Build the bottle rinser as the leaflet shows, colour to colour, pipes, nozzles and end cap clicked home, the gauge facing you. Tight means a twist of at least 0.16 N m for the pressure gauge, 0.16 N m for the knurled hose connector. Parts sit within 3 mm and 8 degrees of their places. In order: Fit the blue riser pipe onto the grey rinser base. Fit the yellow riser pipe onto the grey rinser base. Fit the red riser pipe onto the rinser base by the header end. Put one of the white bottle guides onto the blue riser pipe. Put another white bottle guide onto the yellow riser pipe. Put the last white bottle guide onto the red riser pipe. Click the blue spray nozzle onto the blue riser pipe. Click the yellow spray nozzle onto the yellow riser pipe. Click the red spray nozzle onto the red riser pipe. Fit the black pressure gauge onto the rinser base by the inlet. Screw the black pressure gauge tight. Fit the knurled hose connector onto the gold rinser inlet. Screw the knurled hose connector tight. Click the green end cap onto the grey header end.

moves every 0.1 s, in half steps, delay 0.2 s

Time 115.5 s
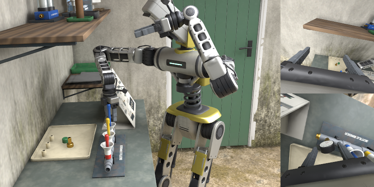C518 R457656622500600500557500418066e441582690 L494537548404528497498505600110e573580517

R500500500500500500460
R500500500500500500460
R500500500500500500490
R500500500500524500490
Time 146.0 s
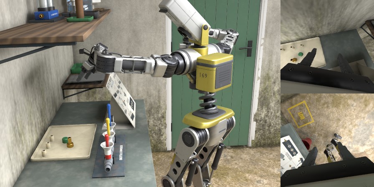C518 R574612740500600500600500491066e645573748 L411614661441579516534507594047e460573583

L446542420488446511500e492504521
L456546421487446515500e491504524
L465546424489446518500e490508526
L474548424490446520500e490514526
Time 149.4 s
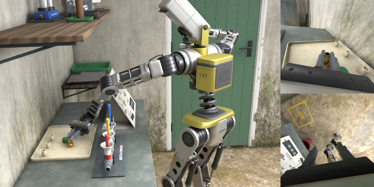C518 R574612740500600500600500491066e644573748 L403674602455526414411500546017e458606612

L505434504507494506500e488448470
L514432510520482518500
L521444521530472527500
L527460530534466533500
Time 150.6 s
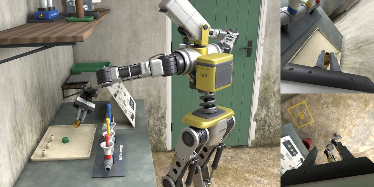C518 R574612740500600500600500491066e645573748 L417657619490555417425441470017e455595608

L528506535517448530500e498494522
L528506535514448531500e498492522
L528508533510448530500e502492515
L528510535509446527500
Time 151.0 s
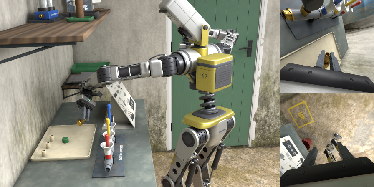C518 R574612740500600500600500491066e644573748 L423659626507564424458433439017e455594613

L528512535507444525500
L530512533506444524500
L530512533502442523500
L530512533500442523500
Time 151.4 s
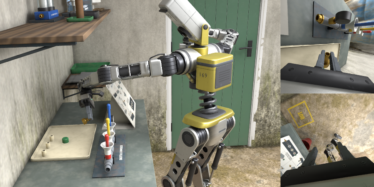C518 R574612740500600500600500491066e645573748 L429661634524571434499432426017e456595616

L532512534498442520500
L532512534497440518500
L534516535494440515500e503508503
L534518533490440514500e501506504
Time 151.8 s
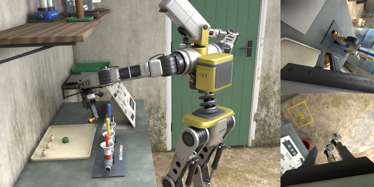C518 R574612740500600500600500491066e645573748 L436664641539576447541435437017e456598616

L537518531488440511500
L541518530489440509500
L547524526485440508500
L551528519484440506500
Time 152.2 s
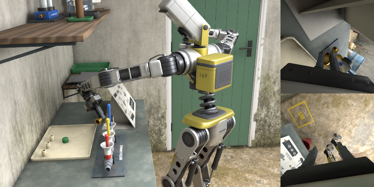C518 R574612740500600500600500491066e645573748 L445668648553576462569436467017e457600616

L550532506487450503500
L548532491491470502500
L537524488494486500500
L518510495498494499500
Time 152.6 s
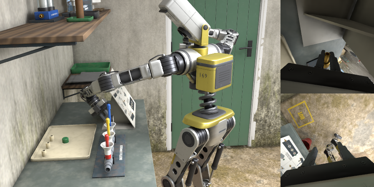C518 R574612740500600500600500491066e644573748 L456675650562575475577436500017e457604608

hold
L498498499
hold
hold
L500500492
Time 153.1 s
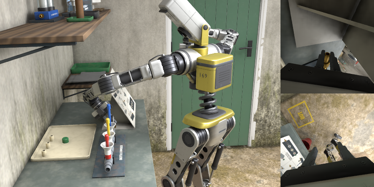C518 R574612740500600500600500491066e644573748 L458676649563574476577436502017e457604607

L501500484
L501500482500498500500
L501500482
L501500482
L501498482
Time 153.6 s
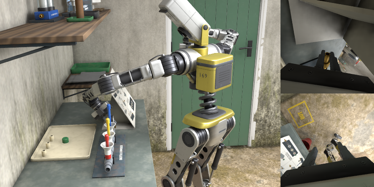C518 R574612740500600500600500491066e644573748 L458676646563575477577436503017e457603603

hold
L502498494
hold
hold
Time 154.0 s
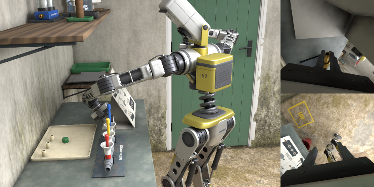C518 R574612740500600500600500491066e644573748 L458676643562575477577436503017e457603601

L503496497501500475500
L504496495502500451500
L504494495501500452500
L503496497501502475500
hold
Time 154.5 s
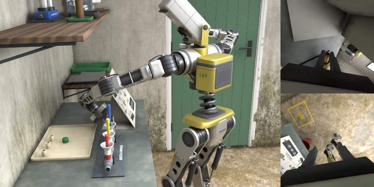C518 R574612740500600500600500491066e645573748 L458676643578559478561421502017e459609611

hold
hold
L501498496500500500529
hold
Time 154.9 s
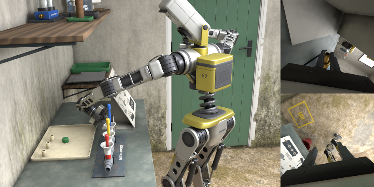C518 R574612740500600500600500491066e644573748 L458676643581554478556417502017e460610612

hold
hold
L491494495500502500500
L471484484504504499500
